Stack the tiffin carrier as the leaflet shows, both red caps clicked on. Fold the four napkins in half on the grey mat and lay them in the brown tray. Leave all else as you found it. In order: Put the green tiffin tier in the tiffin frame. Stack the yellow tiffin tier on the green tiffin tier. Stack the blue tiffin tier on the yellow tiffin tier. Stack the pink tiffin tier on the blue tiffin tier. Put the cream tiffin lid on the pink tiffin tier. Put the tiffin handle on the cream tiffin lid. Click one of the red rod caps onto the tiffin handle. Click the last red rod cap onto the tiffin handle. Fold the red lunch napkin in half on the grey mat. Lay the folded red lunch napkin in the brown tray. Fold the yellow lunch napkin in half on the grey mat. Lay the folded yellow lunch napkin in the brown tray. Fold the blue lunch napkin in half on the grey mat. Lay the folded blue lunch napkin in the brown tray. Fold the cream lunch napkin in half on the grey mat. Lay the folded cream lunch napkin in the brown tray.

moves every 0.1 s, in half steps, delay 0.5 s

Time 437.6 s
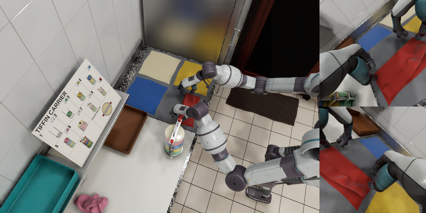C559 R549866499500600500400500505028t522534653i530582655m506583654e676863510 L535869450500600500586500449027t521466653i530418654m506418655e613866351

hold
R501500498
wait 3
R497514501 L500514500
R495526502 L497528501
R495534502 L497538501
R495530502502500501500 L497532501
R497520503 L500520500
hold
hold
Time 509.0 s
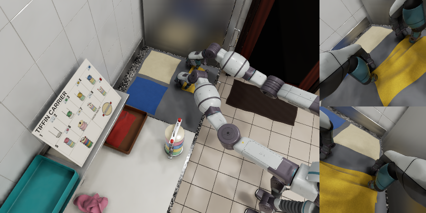C559 R564873562500600500419500558025t521535653i530581654m506581654e679830484 L544876518500600499576500435022t521464654i530421655m506421655e594810390

Rt500502499i500496500m500495500 L498510499t500500499i500506500m500506500
R500512500i500496500m500495500
Ri500495500m500494500 Li500505500m500505500
Ri500495500m500494500 Lt500497499m500501499
Ri500495500m500499499 Lt501487497i500509497m500503498
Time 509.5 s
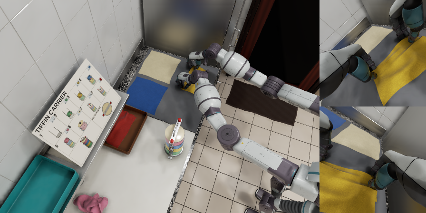C559 R565873562500600500419500558015t521539654i530575654m506574655e680831484 L545876517500600499576500435007t521458654i530430655m506430655e593810389

Ri500494500 Lt502478493i499513494m501506497
Ri500494499 Lt502476492i499515493m501507497
R502510501
Rt501508498i500493497m500497499
Rt502516495i499490495m501494498
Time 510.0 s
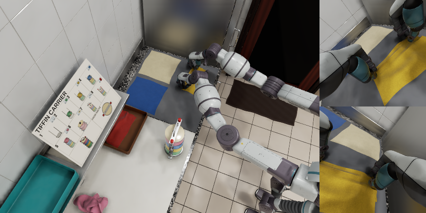C559 R565873562499600500419499558007t521541653i530569655m506568655e680832484 L544876517500600499576500435000t521457653i530437655m506437654e592811388

Rt503522492i499487494m501492497 Li499516493
hold
Rt503517494
L501508503500502500500
Rt504517494m500497499 Lt502479492
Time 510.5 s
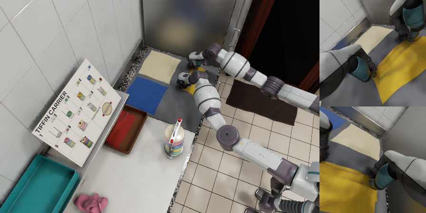C559 R565874562499600500419499558002t521543653i530562654m506568654e680832484 L544876517500600500576500435000t521453652i530437655m507440653e592811388

Ri500488495
R504494499499502502500t504517494 L506496500500500500500
R510478495m500497499 L514480497501500503500
R515462493501500503500m500497499 L519464494502500505500
R516454491502500505500t503517494i498487494 L520456490
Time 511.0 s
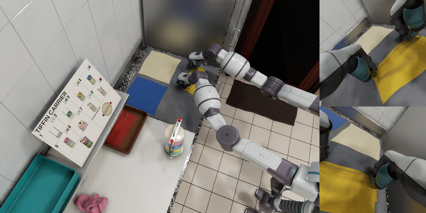C559 R565874562499600500419499558000t520549651i529560653m506562652e680832484 L544876517500600500576500435000t522453652i531438655m507440653e592811388

R513466492 L515468493501500503500
hold
Ri499486495m500497499 L500502500
Ri500488495
Rt504518494i500488494
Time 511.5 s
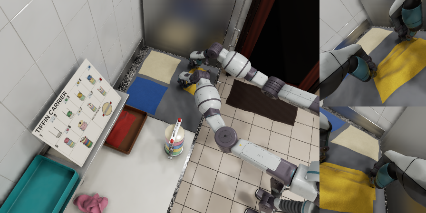C559 R567870561498600500419498559000t520550651i531561654m506561652e683834485 L546873517498600501575502434000t522452652i531438655m507440653e590811385

Rt504519493m500497498
Rt503513496i499492496m500499500
Rt502504498i500497498m500501500
Rt501499500i500500499m500502502
R497502501t501497500i500503500m500505501
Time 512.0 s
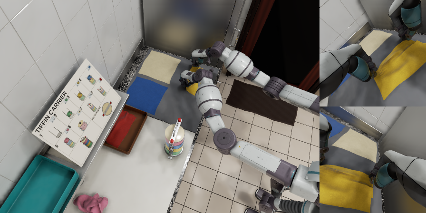C559 R568866561496600501419497559000t519550651i529561654m506560652e686836486 L548869515497600501575503434000t522452652i531438655m507440653e588810383

R495502502499500497500t501492501i501510502m500510502
R489504507t501488501i501515502m500515501
R484504509499500496500t500489501i500514501m500513501
R484512509499500496500i499508500m500508500
R485516507499500496500t500498501
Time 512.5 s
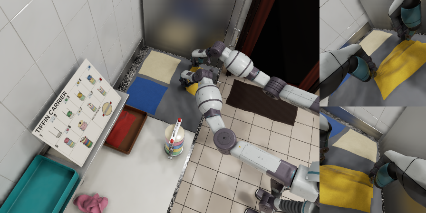C559 R568866560496600501419497559000t520550651i530563654m506561653e686836486 L548868515497600501575503434000t522452652i531438655m507440653e588810383

R490522503499500496500
R496520501
R501516503t501501500i500499499
R502512501500500500500
R500506500i500499500
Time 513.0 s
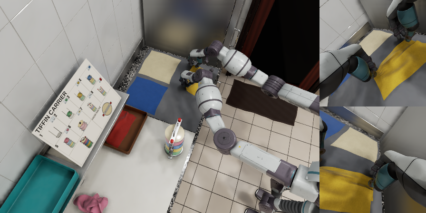C559 R565867562499600500419499559021t521537653i530579655m506578655e681831485 L548868515497600501575503434000t522452652i531438655m507440653e588810383

R500502500
hold
hold
R503500499t500499500i500501500m500501500
R503500497t500496500i500505500m500504500
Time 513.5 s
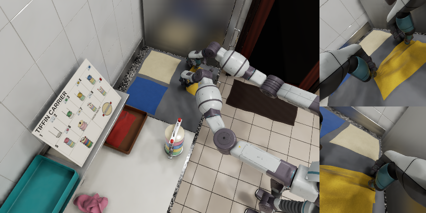C559 R564871562501600500419501559021t521537653i530578654m506578654e678830484 L548869515497600501575503434000t522452652i531438655m507440653e588810383

R506500496t500492500i500508500m500508500
Rt500490500i500510500m500510500
R505502498t500491500i500509500m500509500
R504502495498500499500
R506502496
R506502496
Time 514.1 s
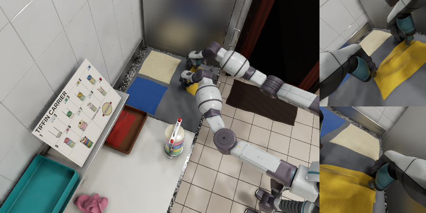C559 R565872562501600500419501559023t521536653i530579655m506579654e679830484 L548869515497600501575503434000t522452652i531438655m507440653e588810383

R506502496
hold
R503500499
hold
hold
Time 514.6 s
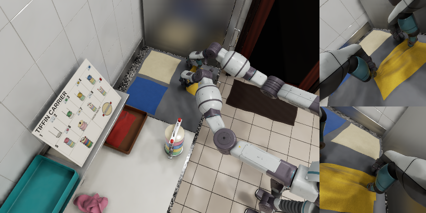C559 R566872561501600499419502559045t521526653i530591655m506591654e680832484 L548869515497600501575503434000t522452652i531438655m507440653e588810383

hold
hold
R498504499
R500508500
R500510500
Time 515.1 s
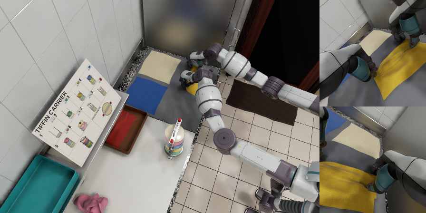C559 R567872561502600499419502559045t521525653i530591655m506591654e682833484 L548869515497600501575503434000t522452652i531438655m507440653e588810383

R500510500
R500508500
R501510498
hold
R500508500
hold
Ri500501500
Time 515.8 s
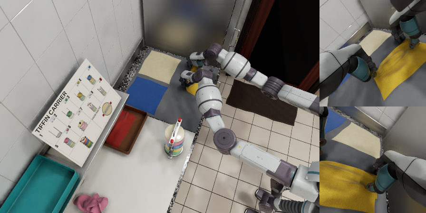C559 R567873561501600499419502559045t521525653i530591655m506591654e682833484 L548868515497600501575503434000t522452652i531438655m507440653e588810383

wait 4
R501508498500500500500
R501506498502500501500i500502500
hold
Rt501499500i500501500
Ri500499500
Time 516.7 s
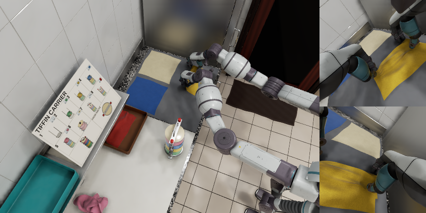C559 R567874561501600499419501559046t521525653i530591654m506591654e682834484 L548868515497600501575503434000t522452652i531438655m507440653e588810383

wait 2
R503506499t501495500i500503500m500504500
R505508498t501490500i500508500m500508500
R506506496t501485500i500513500m500511500
R506506496t501482500i500517500m500512500
R506506496t501481499i500519499m500515500
R507506498t500483499i500516499m500515500
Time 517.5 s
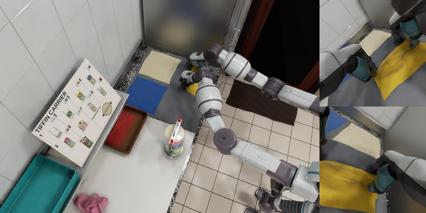C559 R567874560500600500419500559046t521525653i530592655m506591654e682834484 L548868515497600501575503434000t522452652i531438655m507440653e588810383

R507506498i500505500m500513500
R507506498t499501501i500496501m500510500
R506506496t499508501i500493501
R506506496
R506506496t500506500m500502500
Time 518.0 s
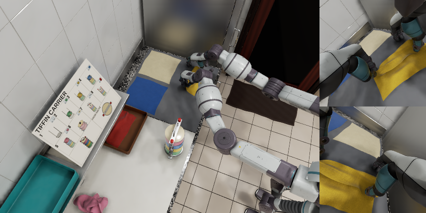C559 R568874559500600500419500559080t522506653i530610654m506604654e684836484 L548868515497600501575503434000t522452652i531438655m507440653e588810383

R505506498t500505500i500498500m500500501
R507506498t500505500m501497501
R508506496i500497500m501495501
Ri500499500m500493501
Rm500492500
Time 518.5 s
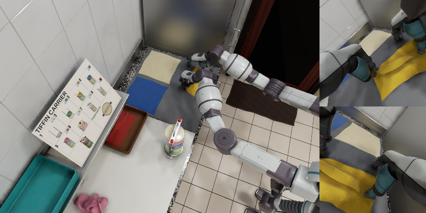C559 R569874559500600501419500559092t521502653i530612655m506616654e686838484 L548868515497600501575503434000t522452652i531438655m507440653e588810383

R503508499i500501500m500492500
Rt500499500m500492500
Rm500493500
R500500500500500500500t500502500i500499500m500496500
R500500500498500499500t500506500i500495500m500496500
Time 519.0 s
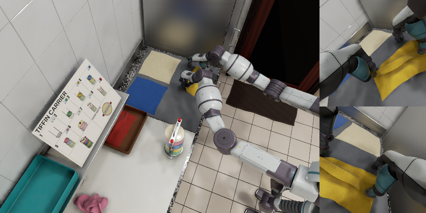C559 R570874558500600501419499559085t521507653i530609655m506617655e687840484 L548868515497600501575503434000t522452652i531438655m507440653e588810383

R502496501t500509500i500492500m500495500
R503488499t500511500i500489500m500492500
R503480497498500499500t500510500i500489500m500490500
R506476494t500503500i500495500m500490500
R514478490498502499500t500502500i500496500m500495500
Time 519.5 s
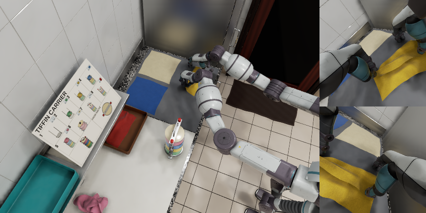C559 R571874558500600501419499559082t521507653i530610655m506609654e688840484 L548869515497600501575503434000t522452652i531438655m507440653e588810383

R521486484500504500500t500498500i500499500m499500500
R524492481500506500500t500505500i500495500m500499500
R526496480500506500500t499500500i500499500
R524496481498508499500t500501500i500499500m500499500
R521498482498506499500t500501500m500499500
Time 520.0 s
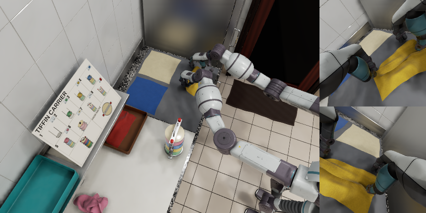C559 R571870557500600499419500559057t522520653i530596655m506598655e688839485 L548868515497600501575503434000t522452652i531438655m507440653e588810383

R519496483500506500500t500501500
R517498487m500499500
R512498491
hold
hold
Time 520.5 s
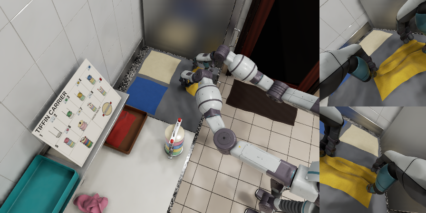C559 R577868553500600499422500563053t521521653i530594655m506595654e694844484 L548868515497600501575503434000t522452652i531438655m507440653e588810383

hold
hold
R497500503t500497500i500503500m500503500
R491500507
R485500514500496500500
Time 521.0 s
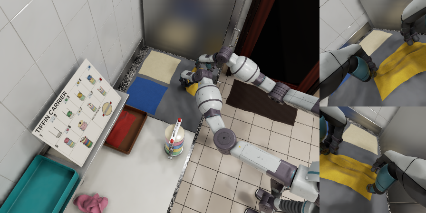C559 R581867550500600500424500565052t521522653i530594655m506594654e698848484 L548868515497600501575503434000t522452652i531438655m507440653e588810383

R479502518501494498500
R474500525501494498500
R472502526500494500500
R472506526502492501500
R475514523502494501500
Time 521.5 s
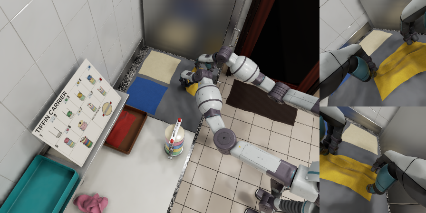C559 R580867550500600499424500565056t521520653i530596655m506596655e697847484 L548868515497600501575503434000t522452652i531438655m507440653e588810383

R479518516502496501500
R486524510
R492522506
R497516503
R499508502
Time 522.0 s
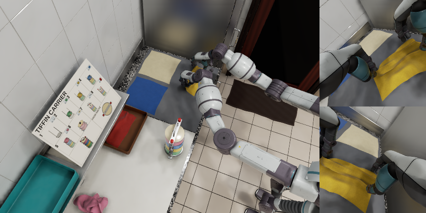C559 R574868556501600499420501560058t521519653i530597655m506597655e690840485 L548869515497600501575503434000t522452652i531438655m507440653e588810383

hold
R500500500
hold
hold
R500502500
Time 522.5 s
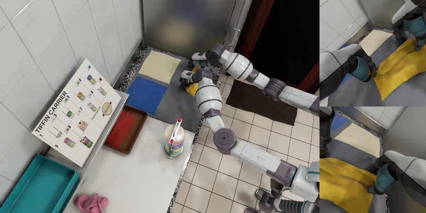C559 R570873559501600500419501559058t521519653i530597655m506597655e686838484 L548869515497600501575503434000t522452652i531438655m507440653e588810383

R500504500
R500506500
R500506500
R500508500i500501500
hold
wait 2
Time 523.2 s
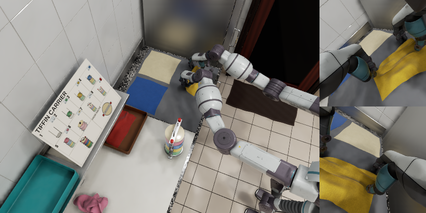C559 R570873559501600500419501559058t521519653i530597655m506597655e686838484 L548869515497600501575503434000t522452652i531438655m507440653e588810383

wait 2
R499508502t500503500i500497500m500496500
R497508503t500505500i500495500m500495500
R495508502m500495500
R495508502t500504500i500495500m500495500
R494508504t500504500i500495500m500495500
Rt500504500i500495500m500495500
R497508503t500504500i500495500m500495500
R494508504t500504500i500495500m500495500
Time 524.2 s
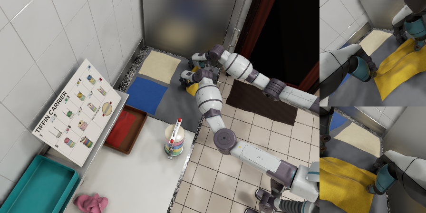C559 R570874559500600500419500559054t521520653i530595655m506594654e686838484 L548868515497600501575503434000t522452652i531438655m507440653e588810383

R494508504t500505500i500494500m500495500
R494508504t500505500i500494500m500495500
R497508503t500505500i500494500m500495500
R497510503t500505500i500494500m500495500
R495510502t500506500i500493500m500495500
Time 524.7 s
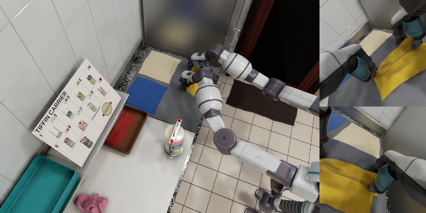C559 R569874560500600500419500559043t521525653i529590655m506587654e684836484 L548868515497600501575503434000t522452652i531438655m507440653e588810383

R495510502t500506500i500493500m500495500
R495510502t500506500i500492500m500495500
R497510503t500506500i500492499m500495500
R497510503t500506500i500491499m500495500
R497510503t500506500i500491499m500495500
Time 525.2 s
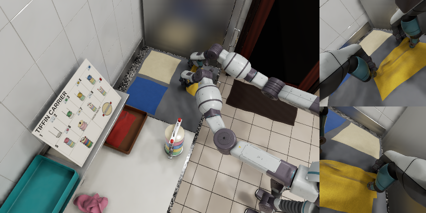C559 R567873561500600500419500559031t521530654i529583655m506579655e683835484 L548868515497600501575503434000t522452652i531438655m507440653e588810383

R497510503t500506500i500491499m500495500
R497510503t500506500i500491499m500495500
R497510501t500507500i500490499m500495500
Rt500507500i500491499m500495500
Rt500508499i500491498m500495500
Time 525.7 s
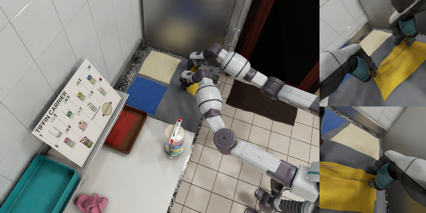C559 R566873562500600500419500559015t521538654i529576656m506572655e681833484 L548868515497600501575503434000t522452652i531438655m507440653e588810383

Rt501512496i500491497m500496498
R499508502t502522492i499485494m500492496
Rt503530489i499481492m501490495
R499508502
hold
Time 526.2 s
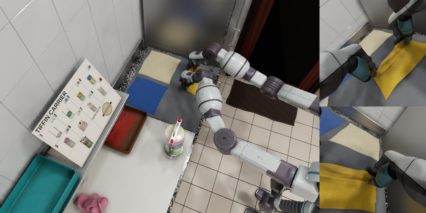C559 R565873562500600500419500559000t521545654i529565656m506564655e679831484 L548868515497600501575503434000t522452652i531438655m507440653e588810383

hold
Rt503528489
hold
R500508500
R502504501 L500500500
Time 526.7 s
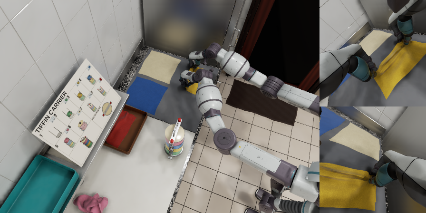C559 R565873563501600500419501559000t521546654i530563655m506562655e679831484 L548868515497600501575503434000t522452652i531438655m507440653e588810383

R503500499499500502500
R505492498 L502496501
R508484494501498503500 L503494499
R511476493 L505492498500502500500
R513474494501498503500 L506492496
R511474493 L507492498
R511476493501500503500 L505492498
R508476494501500503500 L505494498
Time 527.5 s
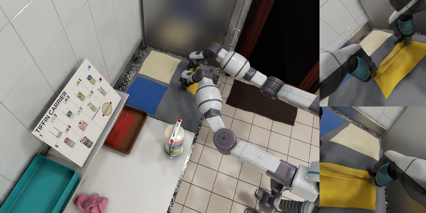C559 R566873562500600500419500559000t522547654i530563655m506561655e680832484 L548868515497600501575503434000t522452652i531438655m507440653e588810383

R510478495499498502500 L503494499
R508482496499498502500 L503494499500502500500
R505490498 L503496499
R501496498
hold
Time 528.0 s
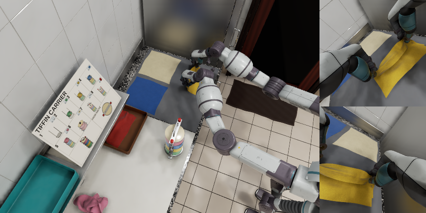C559 R569866560498600501419497558000t521547654i530563655m506561655e685835485 L550866515497600501575503434000t521452652i531438655m507440653e587810382

hold
hold
hold
R505494498 L503494497
R508486494 L508486494
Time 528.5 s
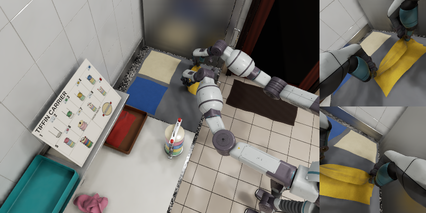C559 R570863560497600501418496557000t521547654i530563655m506561655e687836486 L550865514497600501574503433000t521452652i531438655m507440653e586809381

R515476493501498503500 L512476491501502503500
R519468490 L515468488
R526462488501496503500 L519460483501504503500
R525454483501496503500 L521454482501504503500
R523452483501496503500 L516452480501504503500e478480477
R516450480501496503500 L512450483499504502500e481476481
R511446483501494503500 L504450482499504502500e481474481
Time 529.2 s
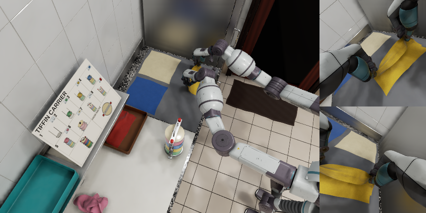C559 R571860559496600501418496557000t521547654i530563655m506561655e688837486 L552862514496600502574504433000t521452652i531438655m507440653e585809379

R505450480499494502500 L502452484499506502500
R502450484500494500500 L497454486499506502500
R499458485500496500500 L494460487
R500468489500496500500 L495470490500504500500
R501480492 L498478493
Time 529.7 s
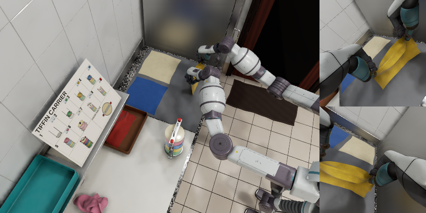C559 R577849555493600503416492554000t521547654i530563655m506561655e694839488 L556851509493600503571507430000t521452652i531438655m507440653e580805373

R499490496 L499490497
R498496499
hold
hold
hold
